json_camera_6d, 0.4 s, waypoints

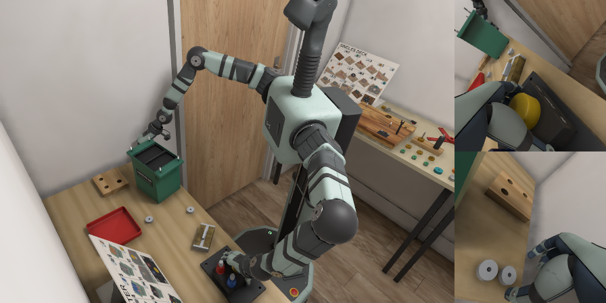R -371 4 1389, -6 76 64, -96 15 -26, 36, tips 12 6 104, 12 72 106, 5 37 62, -8 34 55. L 34 393 1002, -6 76 65, 63 53 -56, 81, tips 12 13 102, 18 -96 100, 4 -92 104, -10 -92 101. Base. Camera 974, 6 -76 -65
{"right": {"position": [-0.371, 0.004, 1.389], "rotation": [0.289, 0.630, -0.720, -0.956, 0.145, -0.256], "gripper": 0.036, "thumb": [0.012, 0.006, 0.104], "index": [0.012, 0.072, 0.106], "middle": [0.005, 0.037, 0.062], "ring": [-0.008, 0.034, 0.055]}, "left": {"position": [0.034, 0.393, 1.002], "rotation": [0.774, -0.376, 0.510, 0.631, 0.533, -0.564], "gripper": 0.081, "thumb": [0.012, 0.013, 0.102], "index": [0.018, -0.096, 0.100], "middle": [0.004, -0.092, 0.104], "ring": [-0.010, -0.092, 0.101]}, "base": [0.000, 0.000, 0.000]}

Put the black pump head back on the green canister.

{"right": {"position": [-0.372, 0.004, 1.389], "rotation": [0.289, 0.629, -0.722, -0.956, 0.145, -0.256], "gripper": 0.036, "thumb": [0.013, 0.006, 0.104], "index": [0.012, 0.072, 0.106], "middle": [0.005, 0.037, 0.062], "ring": [-0.008, 0.034, 0.056]}, "left": {"position": [0.034, 0.393, 1.002], "rotation": [0.773, -0.377, 0.510, 0.632, 0.533, -0.563], "gripper": 0.071, "thumb": [0.014, -0.024, 0.105], "index": [0.017, -0.077, 0.105], "middle": [0.003, -0.075, 0.105], "ring": [-0.010, -0.082, 0.104]}, "base": [0.000, 0.000, 0.000]}
